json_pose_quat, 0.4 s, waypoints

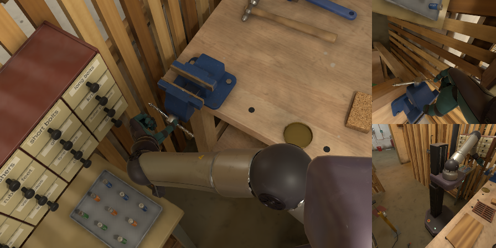R 128 668 125, 89 1 -46, -23 88 -43, 44, tips 15 6 125, 15 87 125, 6 44 75, -10 40 67, -21 38 60. Camera -143 266 1098, 28 32 -91, 55 -82 -12
{"arm": {"position": [0.128, 0.668, 0.125], "rotation": [0.503, -0.215, 0.827, -0.127], "gripper": 0.044, "thumb": [0.015, 0.006, 0.125], "index": [0.015, 0.087, 0.125], "middle": [0.006, 0.044, 0.075], "ring": [-0.010, 0.040, 0.067], "little": [-0.021, 0.038, 0.060]}}

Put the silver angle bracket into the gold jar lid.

{"arm": {"position": [0.152, 0.631, 0.172], "rotation": [0.304, -0.131, 0.942, -0.047], "gripper": 0.019, "thumb": [0.015, 0.023, 0.125], "index": [0.015, 0.067, 0.125], "middle": [0.006, 0.043, 0.076], "ring": [-0.010, 0.040, 0.066]}}
